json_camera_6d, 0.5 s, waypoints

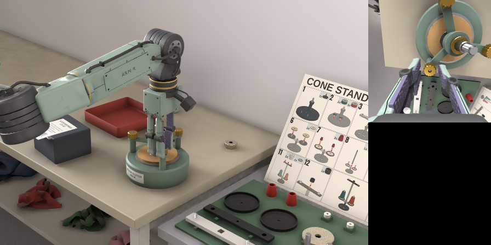R -51 53 1457, -2 91 42, 59 -33 74, 35. Base. Camera 1571, 2 -91 -42
{"arm": {"position": [-0.051, 0.053, 1.457], "rotation": [-0.809, -0.263, 0.526, 0.587, -0.327, 0.740], "gripper": 0.035}, "base": [0.000, 0.000, 0.000]}

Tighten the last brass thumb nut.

{"arm": {"position": [-0.051, 0.053, 1.456], "rotation": [-0.976, -0.112, 0.188, 0.218, -0.404, 0.888], "gripper": 0.015}, "base": [0.000, 0.000, 0.000]}
